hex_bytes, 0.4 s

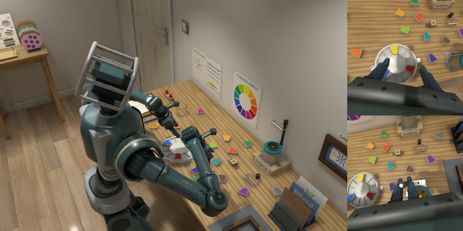R 129 1066 1104, 44 85 29, 54 0 -84, 12. L -21 1096 1329, 50 87 6, 11 0 -99, 80. Base. Camera 1265, -2 60 80, 100 4 0

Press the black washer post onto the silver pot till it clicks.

7EA846804800800800FF580080080080080080045E800800800
